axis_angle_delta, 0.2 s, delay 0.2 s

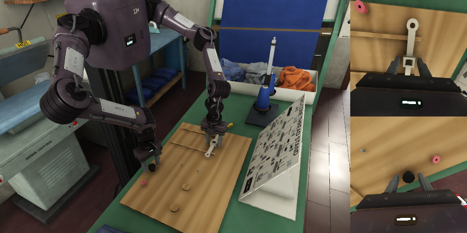R 272 -217 35, 0 0 -100, -35 -94 0, 53. L 464 35 31, 0 0 -100, 100 0 0, 48. Base. Camera 740 -733 756, -43 70 -57, 88 47 -9

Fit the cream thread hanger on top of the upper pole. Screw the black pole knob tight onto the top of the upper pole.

right position: 0.0 0.0 0.0; gripper: 1.3
left position: 0.0 0.0 0.0; rotation: 0.68 0.73 -0.01 0.1; gripper: 0.8
base: 0.0 0.0 0.0
